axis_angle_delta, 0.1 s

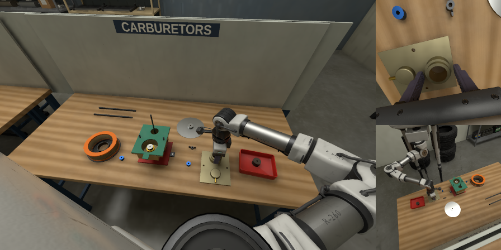R 637 85 41, 0 0 -100, 94 33 0, 60. Base. Head 26 47. Camera 242 35 640, 61 30 -73, 44 -90 0

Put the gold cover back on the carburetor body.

position: 0.0 0.0 0.0; gripper: 2.5
base: 0.0 0.0 0.0
head: 0.1 0.0
